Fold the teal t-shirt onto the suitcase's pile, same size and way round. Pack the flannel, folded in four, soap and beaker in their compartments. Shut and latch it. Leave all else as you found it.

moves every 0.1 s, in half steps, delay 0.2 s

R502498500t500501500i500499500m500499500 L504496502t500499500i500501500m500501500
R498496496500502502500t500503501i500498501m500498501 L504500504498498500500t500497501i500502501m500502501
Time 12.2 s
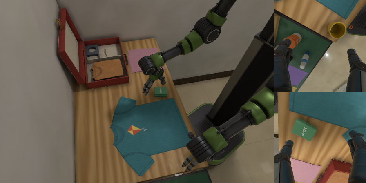C553 R530726431500600500419500442126t500425646i512574647m488574647e590641453 L571712319500600500581500558126t500575645i512426647m488426647e624614344

R491494490500508506500t500506503i500495502m500495502 L502504508496494502500t500493503i500505502m500505502
R483492479499514512500t500503501i500498501m500498501 L503510516492488504500t500497501i500503501m500503501
R472488468499522518500t500511503i500492502m500492502 L501516524490482507500t500489503i500509502m500509502
R466484458499528524500t500500498i500498499m500498499 L500520532486478507500t500499498i500502499m500502499
R461478450500534528500t500499497 L498522538484472509500i500501499m500501499
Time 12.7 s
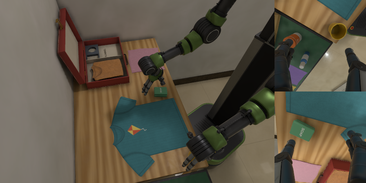C553 R528726428495600500416496446121t500431648i512569648m488569648e590640453 L571713320499600497578503562121t500569648i512431648m488431648e627618347

R461476444498538528500t500498497i500501498m500501498 L500522542484470509500t500502497i500500498m500500498
R463472442496540528500t500502499i500498499m500498499 L506522544484468509500t500498499i500502499m500502499
R465472440493542526500t500505500i500497499m500497499 L511518547487468511500t500496499i500503499m500503499
R469470440493542524500t500505500i500496500m500496500 L515514551489466511500t500495500i500504500m500504500
R473468441493544522500t500505500i500496500m500496500 L521508553491466511500t500495500i500504500m500504500
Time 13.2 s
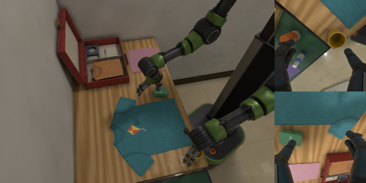C553 R519721418478597503407480468114t500434646i512565647m488565647e590640450 L570718327495599486565513575113t500566646i512435647m488435647e636628355

R477466441493544520500t500504500i500496500m500496500 L525504555492466508500t500495500i500505500m500505500
R481466441491546519500t500505500i500496500m500496500 L529502556492466508500t500495500
R485466441489546515500t500504500i500496500m500496500 L533500558494466508500t500495500i500504500m500504500
R491466438489546513500t500504500i500496500m500496500 L537496560496466508500t500495500i500505500m500505500
R495464440489546511500t500505500i500495500m500495500 L542490562498466508500t500495500i500505500m500505500
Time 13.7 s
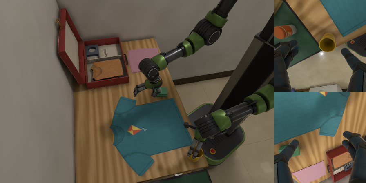C553 R515716408467594506406467494102t500441646i512560647m488560647e589639447 L574719336494598480547521586101t500559645i512441647m488441647e646636362

R498464438488548509500i500496500m500496500 L546486564500466508500t500495500i500505500m500505500
R505464440486548507500t500505500i500495500m500495500 L550482563500466508500t500495500i500505500m500505500
R509464439486548505500t500505500i500496500m500496500 L554478565502466506500t500495500i500505500m500505500
R512464437484546503500t500505500i500495500m500495500 L556474565504466506500t500495500i500505500m500505500
R514464437484546499500t500505500i500495500m500495500 L560470565506468506500t500495500i500505500m500505500
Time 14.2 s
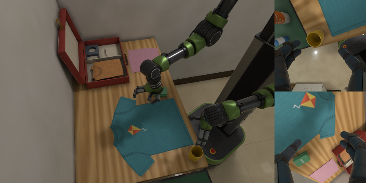C553 R513710396464593510411462526090t500447646i512554647m488554647e588638444 L582717348494597477526524594087t500552645i512448647m488448647e661643369

R518464435484546497500t500505500i500495500m500495500 L562468567506468506500t500495500i500505500m500505500
R522464435484548495500t500505500i500495500m500495500 L564464566508468504500t500495500i500505500m500505500
R528464434484546493500t500505500i500495500m500495500 L566460568510468503500t500495500i500505500m500505500
R532462434483546489500t500505500i500495500m500495500 L570456568512470503500t500495500i500505500m500505500
R536462434483544487500t500505500i500494500m500494500 L572452568512470501500t500495500i500505500m500505500
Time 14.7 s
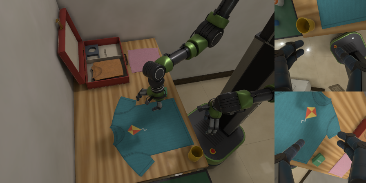C553 R517703383469594512425468558074t500455646i512546647m488546647e589637440 L594710362495598480502520598071t500544645i512455647m488455647e680647376

R538462432483544485500t500505500i500495500m500495500 L574448568514472501500t500495500i500505500m500505500
R542460432483544483500t500505500i500494500m500494500 L576444568514472501500t500495500i500505500m500505500
R544460431483542481500t500505500i500495500m500495500 L578440566516472499500t500495500i500505500m500505500
R548460431483542479500t500505500i500495500m500495500 L578438566516474499500t500496500i500505500m500505500
R548460433483538477500t500505500i500495500m500495500 L576436562518474499500t500496500i500505500m500505500
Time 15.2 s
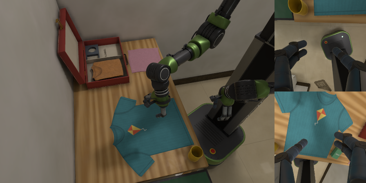C553 R524696370482598509444482581059t500462646i512539647m488539647e589636437 L608701375497599488483512598057t500537645i512462647m488462647e697647380

R549460437483536477500t500505500i500495500m500495500 L572438560518478499500t500496500i500505500m500505500
R543464445485530479500i500495500m500495500 L563444551516480497500i500505500m500505500
R536470456489524483500i500498500m500498500 L552454541512484497500t500492499i500506499m500506499
R526480470491516488500t500509498i500494499m500494499 L536468528t500499500i500502500m500502500
R515488483t500501500i500499500m500499500 L521482517t500493499i500505499m500505499
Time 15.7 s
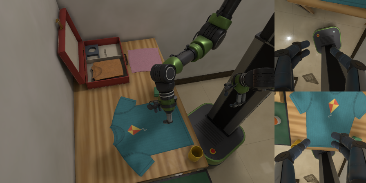C553 R532689359496600503461496592048t500468646i512533647m488533647e589635434 L620690385499600497469502595046t500532645i512468647m488468647e709645381

R508494494t500505499i500495499m500495499 L510492507502498500500t500503500i500499500m500499500
Rt500496500i500500501m500500501 L504496504
Rt500497500 Lt500504501
Ri500501500m500501500
hold
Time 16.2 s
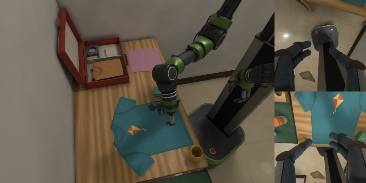C553 R535687355500600500466500594041t500471645i512529647m488529647e590635434 L623687387500600500466500594043t500530645i512471646m488471646e714644381

hold
R502498502
R502498504 L502500502
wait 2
R502498502 L502498504
hold
L502498502
hold
B501500500
B507500498
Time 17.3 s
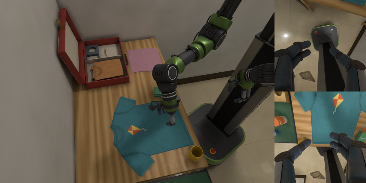C553 R535687356500600500466500594043t500469645i512530646m488530646e590635434 L623687388500600500466500594044t500531646i512470646m488470646e714644381

B516499495
B528498492
B538497489
B547497486
B552496485
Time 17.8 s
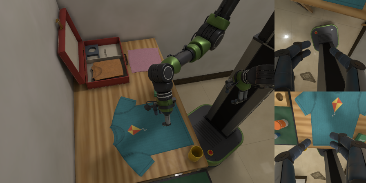C553 R526686354499600500468500595043t500469645i512530646m488530646e581635430 L615687384499600499468500595044t500531646i512470646m488470646e704644375

B555496484
R502498502 B554496484
B551496485
B545496487
B538497489
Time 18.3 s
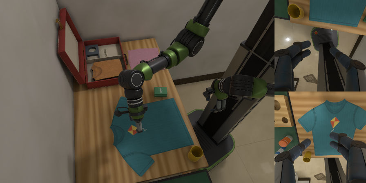C553 R499688348500600500472500596043t500469645i512530646m488530646e562635423 L589687373500600500473500596044t500531646i512470646m488470646e683644362

B529498491
B518499494
hold
hold
hold
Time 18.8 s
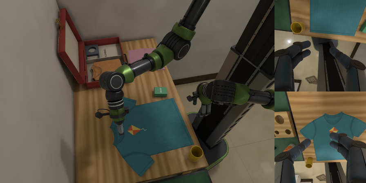C553 R483688345500600500476500597043t500469645i512530646m488530646e547635418 L574687368500600500476500597044t500531646i512470646m488470646e665644352

hold
hold
hold
hold
hold
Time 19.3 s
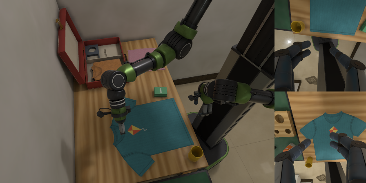C553 R484687346500600500475500597043t500469645i512530646m488530646e546635418 L575687368500600500476500597044t500531646i512470646m488470646e665644352

hold
hold
hold
hold
hold
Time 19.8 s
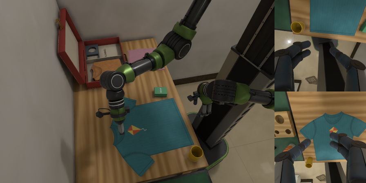C553 R484687346500600500475500597043t500469645i512530646m488530646e547635418 L575687368500600500476500597044t500531646i512470646m488470646e665644352

hold
R502502502 L502504502
R502512502e500514500 L502512502e500514500
R504526502e500528500 L504526502e498528500
R502542502e498544498 L502542502e498546500
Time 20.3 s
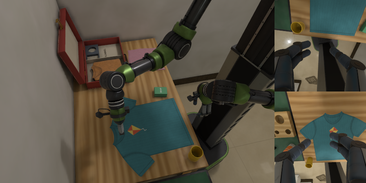C553 R484688346500600500475500597043t500469645i512530646m488530646e546635418 L575688368500600500476500597044t500531646i512470646m488470646e665644352

R502558502e498554498 L502558502e498554500
R500568500e498558498 L500568500e500558500
R500566502e498558500 L500568500e500560500
R502562502e500558500 L502564502e500560500
R502558502e500558500 L502560502e500560500
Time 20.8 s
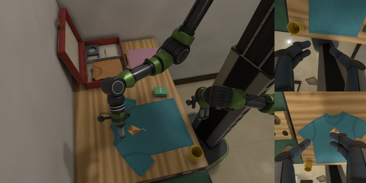C553 R484697346500600500475500597043t500469645i512530646m488530646e546642418 L575697368500600500476500597044t500531646i512470646m488470646e665651352

R504558502e500558500 L502558502e500560500
R502558502e498558498 L502558502e498560500
R502560500e498558498 L502560502e498560500
R500560500e498558498 L500560502e498560500
R500558500e498558498 L500558500e498560500
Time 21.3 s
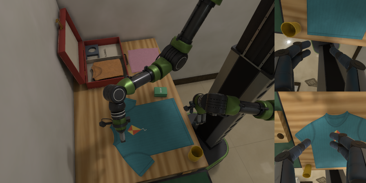C553 R484709346500600500475500597043t500469645i512530646m488530646e547654418 L575709368500600500476500597044t500531646i512470646m488470646e665662352

R502558502e498558500 L502558500e498560500
R502556502e500558500 L502558500e498560500
R502556502e500558500 L502558502e498560500
R502554502e498558500 L502556502e498560500
R502552502e498558498 L502552502e498560500
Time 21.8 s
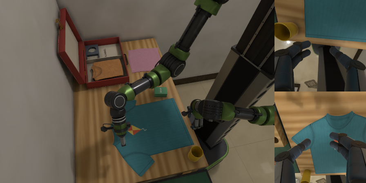C553 R484720346500600500475500597043t500469645i512530646m488530646e546665418 L575720368500600500476500597044t500531646i512470646m488470646e665674352

R502542502e498558498 L500542502e496560500
R502528502e498542498 L500530502e496544500
hold
L502506502
hold
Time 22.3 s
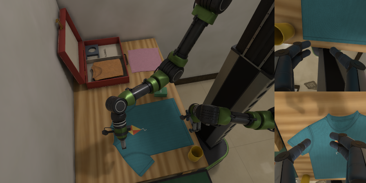C553 R484729346500600500475500597043t500469645i512530646m488530646e547677418 L575729368500600500476500597044t500531646i512470646m488470646e665686352

hold
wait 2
R500510500 L502510500
R502522500 L502522500
R502540500 L502540500
R502554502 L502554500
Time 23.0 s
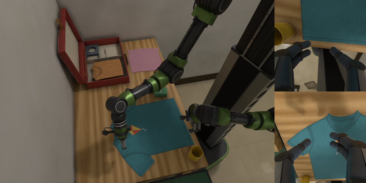C553 R484729346500600500475500597043t500469645i512530646m488530646e547677418 L575729368500600500476500597044t500531646i512470646m488470646e665686352

R502570502 L504570500
R502578502 L504578500
R504578500 L504580500500500500500
R504574500500502500500 L504574500
R504564500 L504564500
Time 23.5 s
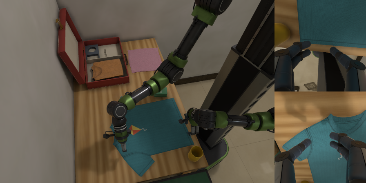C553 R484740346500600500475500597044t500469645i512530646m488530646e546677418 L575740368500600500476500597044t500531646i512470646m488470646e666686352

R502554502 L502554500
R502542502 L502542500
R502532502 L502532500
R502524502 L502524502
R500516502 L502518502
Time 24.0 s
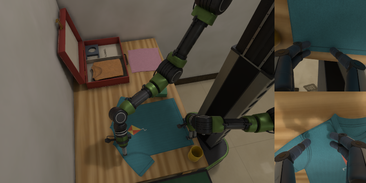C553 R484752345500600500476500597044t500469645i512530646m488530646e545676416 L575752368500600500476500597044t500531646i512470646m488470646e665686352

R502510502 L502512502
R502508502
Li500500501
Lm500501501
Rt500500501i500500501m500501501 Li500501501
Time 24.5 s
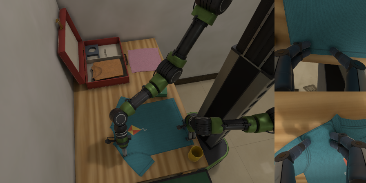C553 R484755345500600500476500597043t500469645i512530646m488530646e544675415 L575755368500600500476500597044t500531645i512470646m488469646e665686352

hold
R502506502i500501501
hold
Rt500501500 Li500501500
Rt500506499i500496500m500496500 Lt500495499i500505499m500504499
R502506502t500512497i500491499m500492499 L502506500t500488497i500509498m500509498
Rt500520493i500484496m500485496 Lt500479494i500516496m500516496
R502504502t500525490i500479494m500479494 Lt500473489i500522493m500522494
Rt500518493 Lt500479491i500519494m500518495
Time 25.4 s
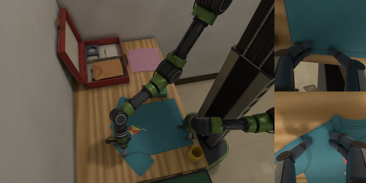C553 R484755345500600500476500597032t500477644i512526646m488526646e544675415 L575755368500600500476500597032t500524644i512475645m488475645e665686352

Rt500506499i500492499m500492499 Lt500491497i500510498m500510498
Rt500497504i500499502m500499502 L502498502t500501504i500502502m500502502
Rt500495504i500501502m500502502 Lt500504505i500499503m500498503
R502500502t500495504i500502502m500502502 Lt500505504i500498502
Rm500503502 Lt500505503m500497502
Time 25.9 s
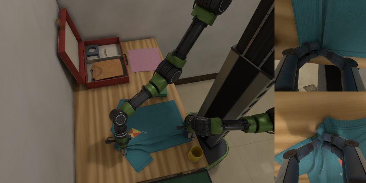C553 R484756345500600500476500597002t500493639i512512643m488512643e544675415 L575756368500600500476500597000t500506639i512490643m488490643e665686352

Rt500493503i500505502m500505502 Lt500508503i500494502m500494502
Rt500490502i500508502m500508502 Lt500511503i500490502m500491502
Rt500489502i500509502m500509502 Lt500512503i500490502m500490502
Rt500490502i500508502m500508502 Lt500511503i500491502m500490502
Rt500493502i500507502m500507502 Lt500510502i500492502m500491502
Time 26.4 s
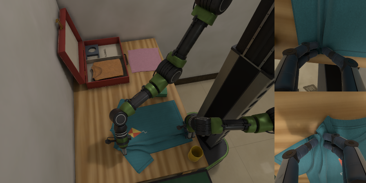C553 R484755345500600500476500597013t500485644i512515645m488515645e544675415 L575755368500600500476500597011t500514643i512486645m488486645e665686352

Rt500494502i500506502m500506502 Li500493501
Rt500496501i500506501m500506501 Lt500507501m500494501
Rt500502499i500499500m500499500 Lt500498500i500501500m500501500
Rt500509497i500494498m500494498 Lt500489497i500509498m500508498
Rt500514495i500489497m500489497 Lt500480493i500516496m500515496
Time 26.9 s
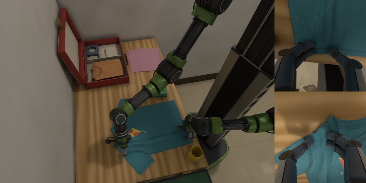C553 R484755345500600500476500597030t500476646i512523647m488522646e544675415 L575755368500600500476500597031t500525645i512476646m488477646e665686352

Rt500517493i500486496m500486496 Lt500477490i500519494m500518494
Rt500511496m500491498 Lt500486494i500512496m500512496
Rt500503500i500496500m500497500 Lt500497501i500504500m500504500
Rt500499502i500499501m500500501 Lt500499501i500502500m500502500
Rt500497503i500501502m500501502 Lt500504503i500498502m500498502
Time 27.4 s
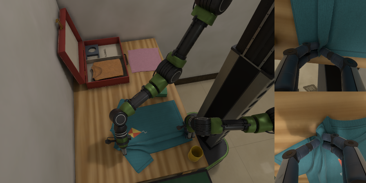C553 R484756346500600500476500597002t500491640i512511643m488510643e544675415 L575756368500600500476500597000t500507639i512490643m488490643e665686352

Rt500500501i500499501m500499501 Lt500511505i500493503m500493503
Rt500500501 Lt500513505i500492503m500492503
Rt500505499i500496499m500496499 Lt500504502i500497501m500497501
Lt500495498i500503499m500503499
Rt500504499 Lt500489496i500509498m500508498
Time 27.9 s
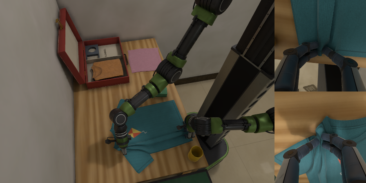C553 R484755346500600500476500597003t500490643i512510645m488510645e544675415 L575755368500600500476500597013t500516645i512486646m488486646e665686352

Rt500501500i500498500m500499500 Lt500486494i500511496m500510496
Rt500508497i500493498m500493498 Lt500483491i500515494m500514494
Rt500518490i500485493m500485493 Lt500478487i500518491m500519491
Rt500524485i500480490m500480490 Li500518491m500519491
Ri500480490 Li500518491
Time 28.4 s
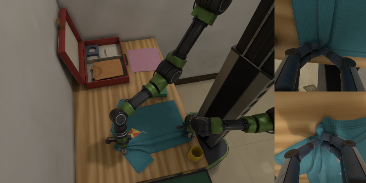C553 R484755345500600500476500597001t500491643i512509645m488509644e544675415 L576755368500600500476500597000t500507642i512492644m488491644e665686352

Lt500480488
Rt500520488 Li500518491
hold
Rm500484492
hold
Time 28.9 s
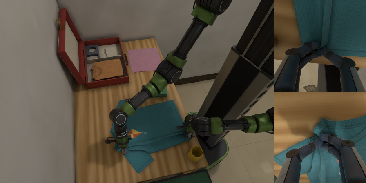C553 R484755345500600500476500597000t500497640i512507644m488505643e544675415 L576755368500600500476500597000t500505641i512492644m488493643e665686352

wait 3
R500494504i500481491 L500492502
R500484504 L500484504
R500472508t500519489 L500470508
R499460510i500482490m500485492 L499460512502500500500
R497452518502500502500i500482490 L497454518m500517492
R495448524506500502500t500519489i500481490m500485492 L495450524506500502500
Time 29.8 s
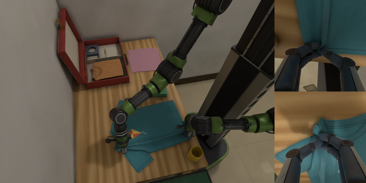C553 R484753346500600500476500597000t500498640i512505644m488503643e545676416 L575753368500600500476500597000t500505641i512492644m488493643e665686352

R494448532508500502500 L494450532506500502500
R492450537508500502500 L492450539508500502500
R490452543508500502500t500519488m500484492 L493452544508500502500
R491454549508500502500 L491454549508500502500
R489454553508500502500i500480489 L489454551508500502500
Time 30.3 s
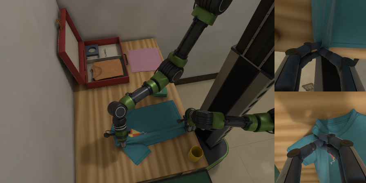C553 R483743352499600504476496597000t500498640i512505645m488503643e547678420 L574743374499600504476496597000t500505641i512493644m488494644e665686350

R487454553508500502500m500484491 L489456553508500502500
R489454553508500502500 L489456553508500502500
R489456551508500502500 L489458553508500502500
R489456551510500503500 L489456551510500501500
R489456549510500503500 L489456549510500503500
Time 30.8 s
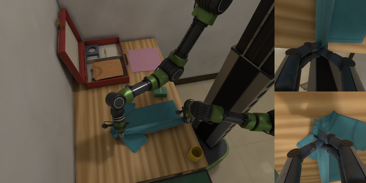C553 R481735361498600508476491597000t500498640i512505645m488503643e548679423 L572735383498600508476492597000t500505641i512493644m488494644e662686348

R489456549512500503500 L491456549512500503500
R489456549512500501500 L491458549512500503500
R491456549512500501500 L491458549512500503500
R491456549512500501500 L489458549510500503500
R491458549510500503500 L491458549510500503500
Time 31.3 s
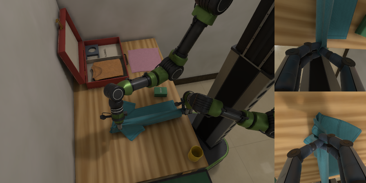C553 R478727370496599515476485596000t500498640i512505645m488503643e548680425 L569727393496599515476485596000t500505641i512493644m488494644e659687347

R489458549510500503500 L491458551510500503500
R491462547510500503500 L491460549512500501500
R490464543510500501500 L491464545510500501500
R492470537510500501500 L492472537508500502500
R494476530 L496478528506500502500
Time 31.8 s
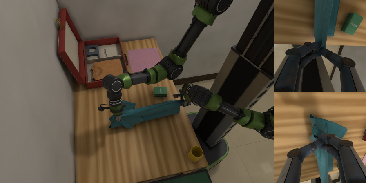C553 R476720379494598521477478595000t500498640i512505645m488503643e548680427 L567719402495598522476478595000t500505641i512493644m488494644e654688347

hold
L501492510
hold
L502498502
hold
